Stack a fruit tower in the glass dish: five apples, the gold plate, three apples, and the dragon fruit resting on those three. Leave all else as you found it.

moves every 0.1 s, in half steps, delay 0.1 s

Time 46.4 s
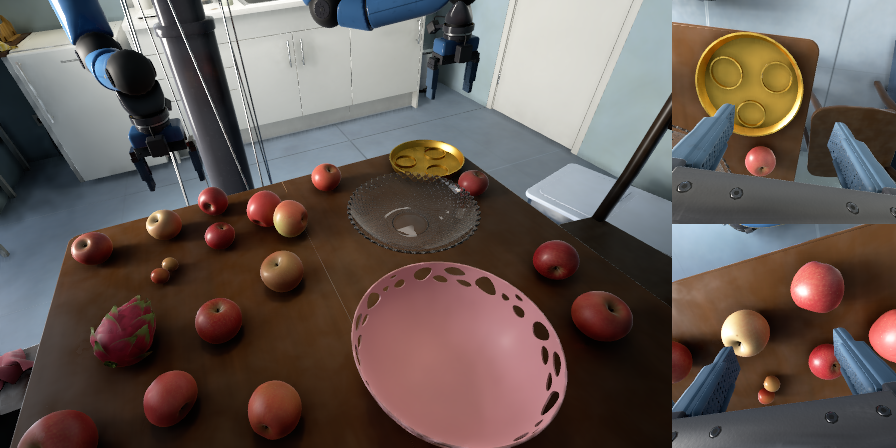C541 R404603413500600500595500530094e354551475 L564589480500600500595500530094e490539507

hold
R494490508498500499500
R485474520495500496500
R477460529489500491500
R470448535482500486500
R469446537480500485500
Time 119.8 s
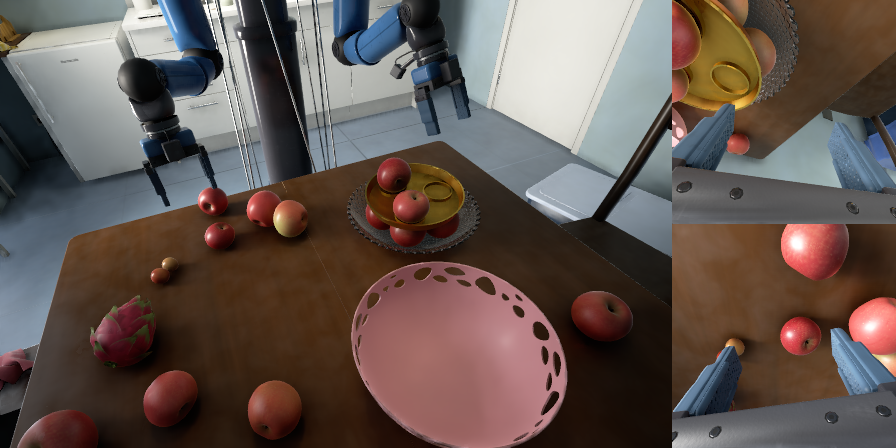C541 R413606405510598482585500552090e406563494 L555587430529590466576500564094e502566514

R503514540513532505500 L579506544
R502514542515530506500 L561506535
R502512542516530504500 L535504519
R502512542514530502500 L510502507
R501514544511526500500
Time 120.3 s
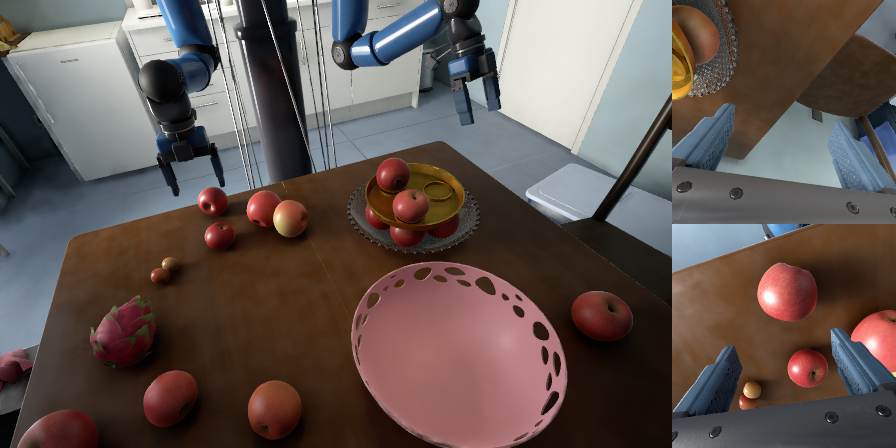C541 R413610417501600494597500524090e403562499 L574588441527590467577501564094e502566507

R502514542508520501500
R504508528
R501502509502504501500
hold
hold
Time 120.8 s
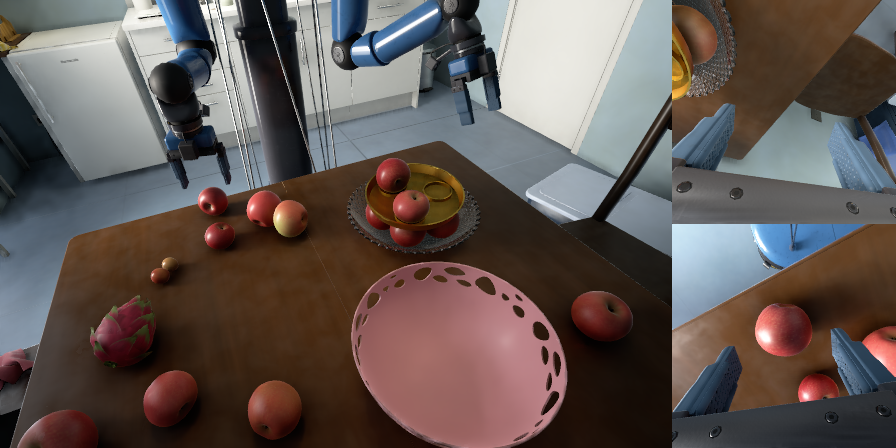C541 R413613425500600500600500509090e401560504 L574588441527590467577500564094e502566507

hold
hold
hold
hold
hold
R500524500500500500495
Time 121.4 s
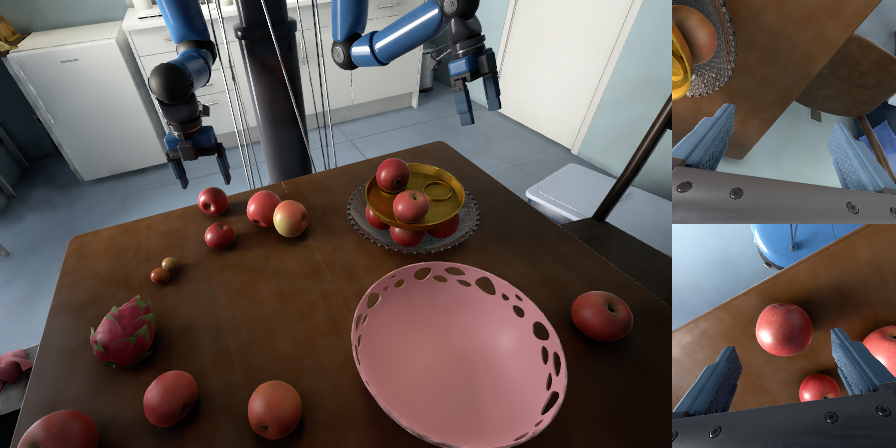C541 R413613425500600500600500509090e401560504 L574588441527590467576500564094e502566507

R500548500
R500554500
R500550500500500500495
R500540500
R500528500498500499495
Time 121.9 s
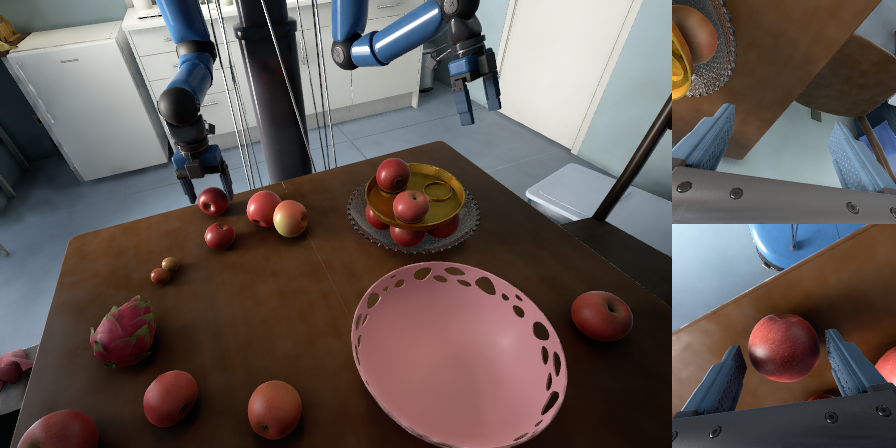C541 R413625425500600501600500509080e401560504 L574588441527590467576500564094e502566507

hold
R500502500500500500495
hold
R500500500500498500495
hold
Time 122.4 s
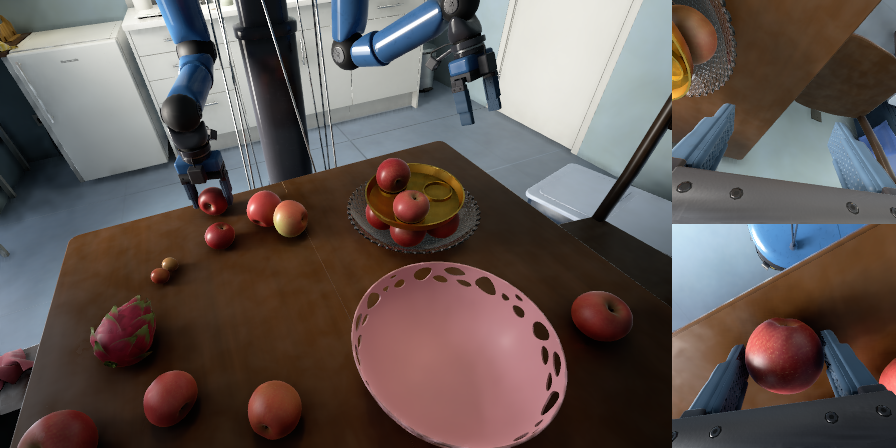C541 R413628425500600500600500509071e401560503 L574588441527590467576500564094e502566507

R500500500500500500495
R500496500
R503474499
R510446498498500499500
R534430493494498498500
R551426487493498497500
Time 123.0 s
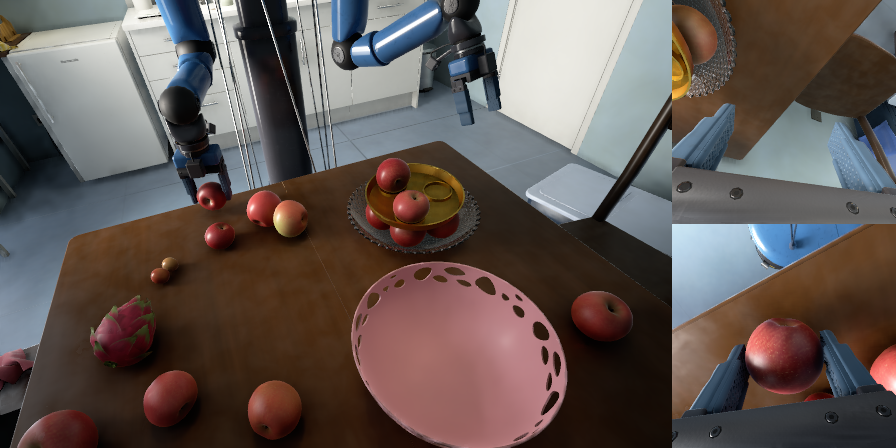C541 R414622425500600499600500509070e400560504 L574588441527590467576500564094e502566507

R537452490494498498500
R513484495
hold
hold
R510472498498500499500
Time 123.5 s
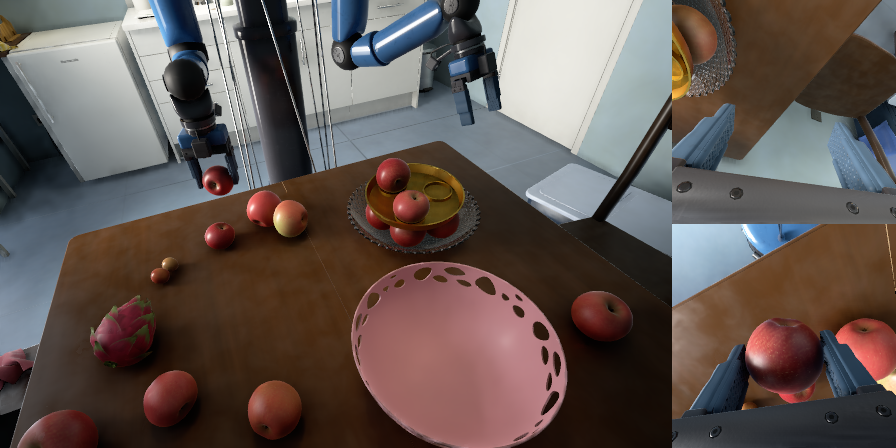C541 R422612423501600495599499511070e396560501 L574588441527590467576500564094e502566507

R526444494495500496500
R555440488490498493500
R579450482487496490500
R594460477486496487500
R602468476488496486500
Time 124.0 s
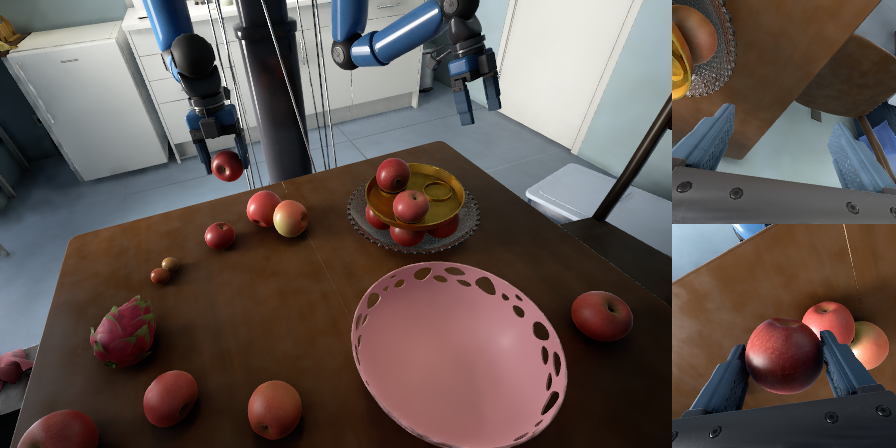C541 R433600420506599488599495512070e392562495 L574588441527590467576500564094e502566507

R602476476496494490500
R602480476502494494500
R603482476504496495500
R603482478503496497500
R602484480503494497500
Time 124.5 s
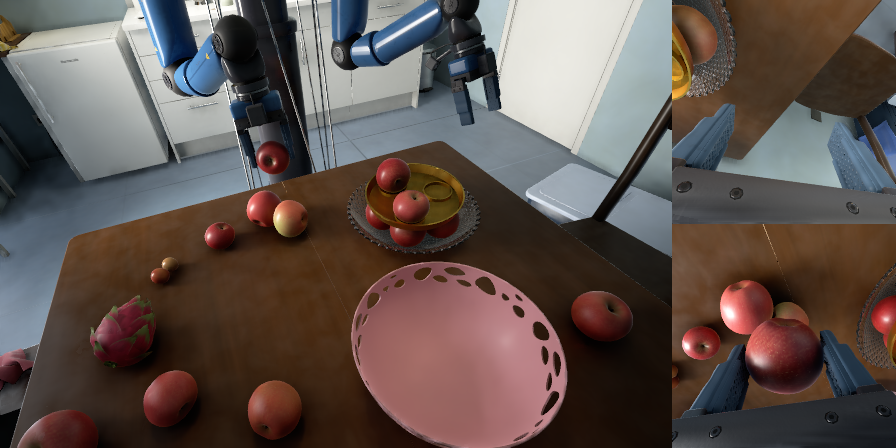C541 R461593413514598485598488517070e401567474 L574588441527590467576500564094e502566508

R601484482503494497500
R602484485503494497500
R602484485502494496500
R603484487502496496500
R602484489503496499500
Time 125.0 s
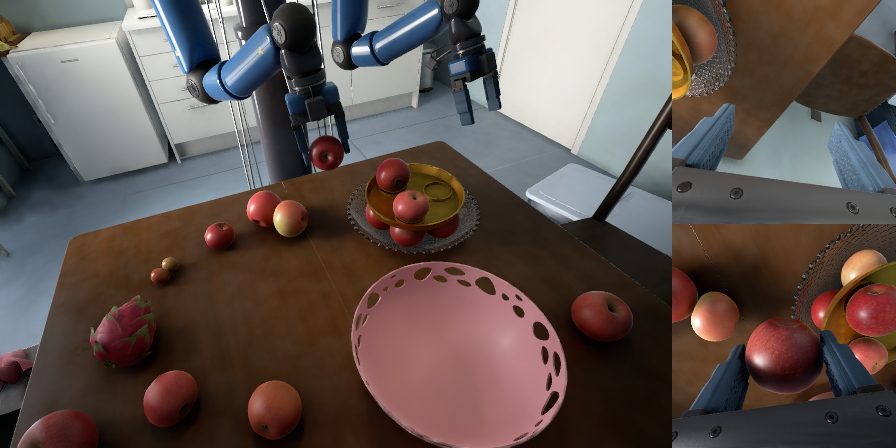C541 R490589408517598489597486521070e422565458 L574588441527590467576500564094e502566508

R602484491503494499500
R601484493501494498500
R602484495501496498500
R602488495503496499500
R598504494506494502500
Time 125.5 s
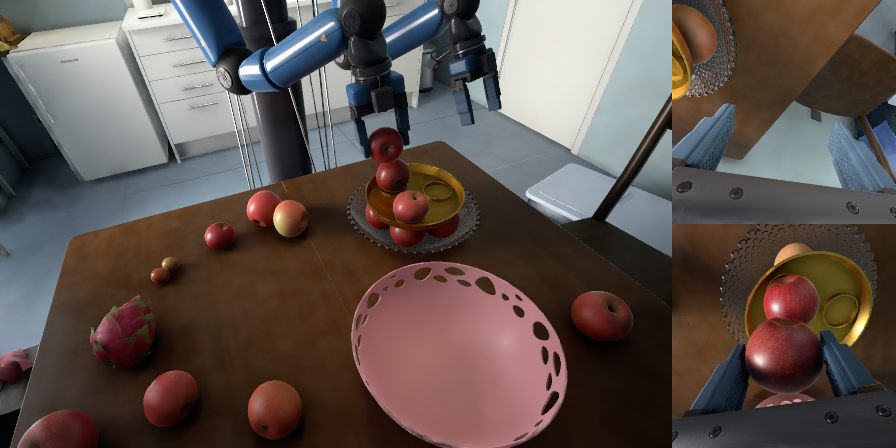C541 R519585406517598492596485525070e444556448 L574588441527590467576500564094e502566508

R592522493506494507500
R572540494506496511500
R550556495507496514500
R531562498508498512500
R517562501507498509500
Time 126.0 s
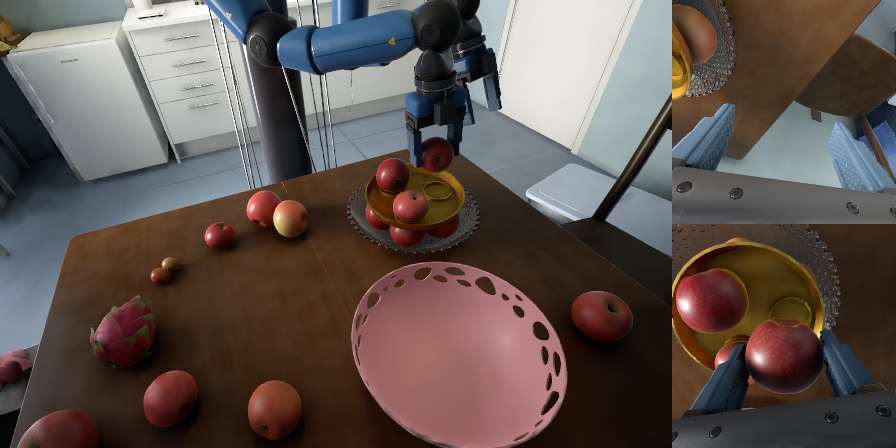C541 R541593405509600498595492529070e464540441 L574588441527590467576500564094e502566508

R506554500504498506500
R500538500
R498520499
R498506499
hold
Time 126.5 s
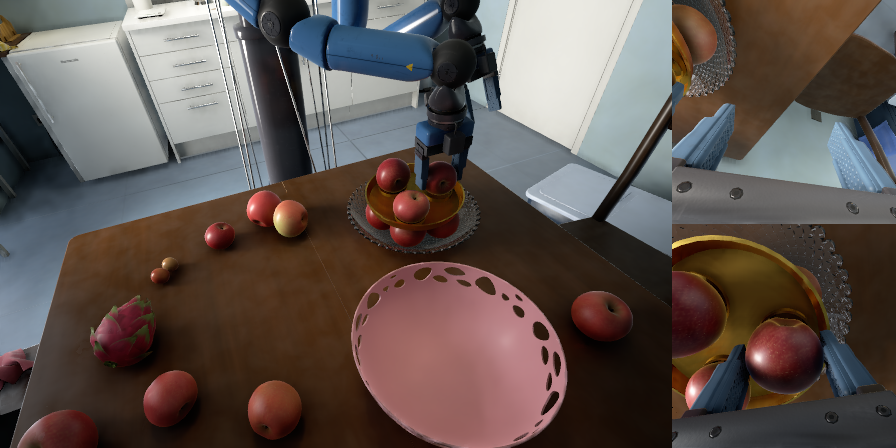C541 R544606405504600502595496530070e471532438 L574588441527590467576500564094e502566508

R498500499
hold
R500500500500500500524
R500498500
hold
hold
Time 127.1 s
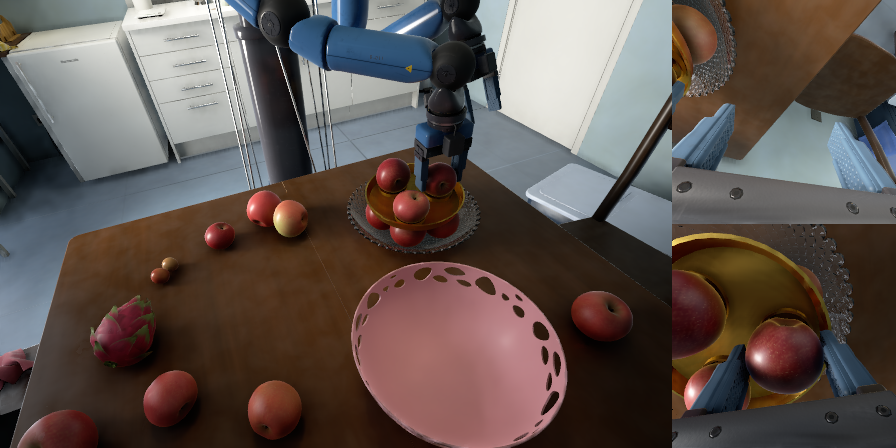C541 R544606405504600502595496530070e471532438 L574588441527590467576500564094e502566507

hold
hold
R498488499
R496462498
R485442494
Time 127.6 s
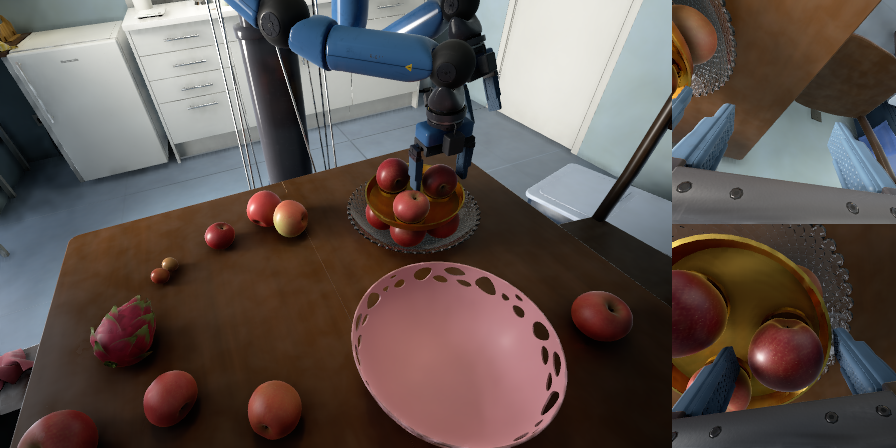C541 R544605405504600502595496530094e471533438 L574588441527590467576500564094e502566507

R461436485499502502500
R435446475
R415466464497502503500
R405482458492504503500
R401494456492506503500
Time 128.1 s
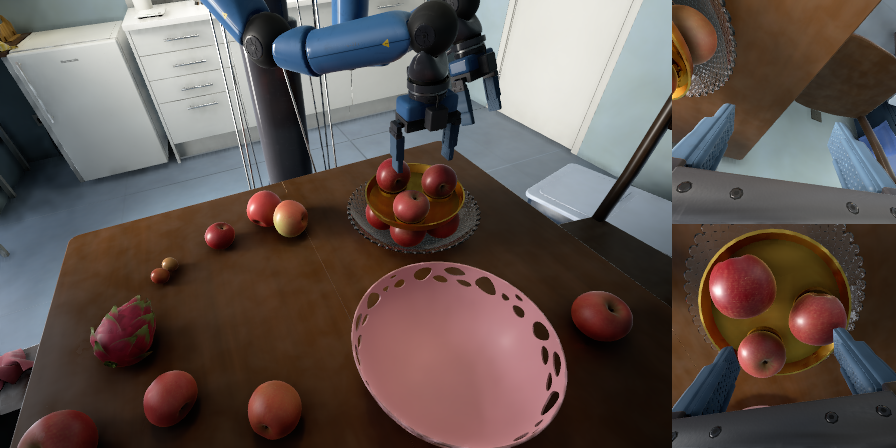C541 R531590399503600500596497529094e460543438 L574588441527590467577500564094e502566507

R401500458491506505500
R401502458491506505500
R401504456491506505500
R401506456491506505500
R403504457491506505500
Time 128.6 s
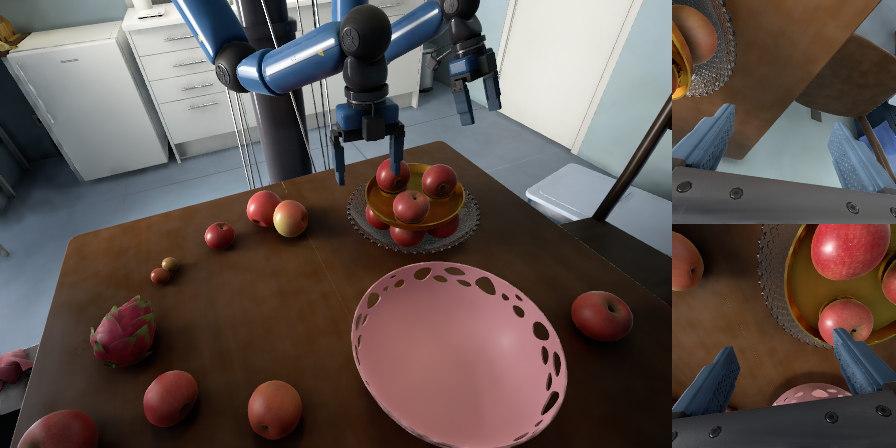C541 R504590387500600492597502523094e443554440 L574588441527590467577500564094e502566507

R401504456491506505500
R402504459491506505500
R402504459490506504500
R403504457490506504500
R403504457491506505500
